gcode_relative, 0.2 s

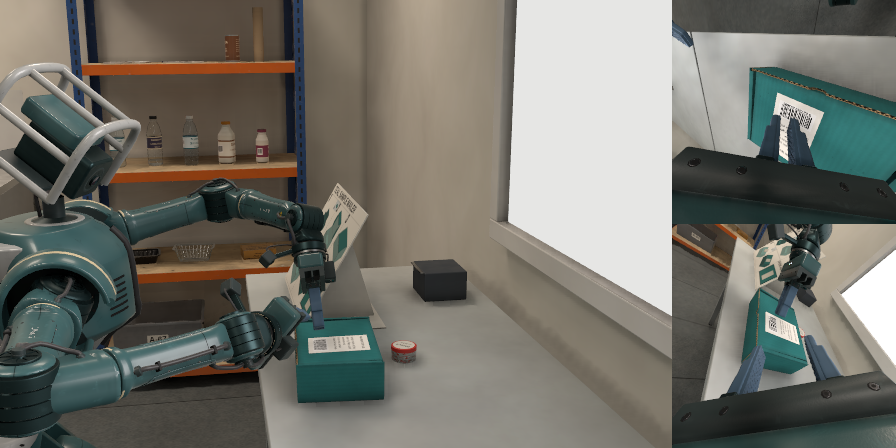R 414 -222 963, 49 82 -29, 63 -10 77, 53. L 492 -66 914, 1 -55 -83, 18 82 -54, 11. Base. Camera 225 -1407 1414, 22 95 -22, 97 -22 -1

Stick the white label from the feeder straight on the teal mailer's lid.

T1 G91 G1 X0.0 Y0.0 Z0.0 A0.0 B0.0 C0.0 S60.0
T2 G91 G1 X-6.2 Y23.4 Z28.8 A4.1 B-2.7 C0.8 S51.1
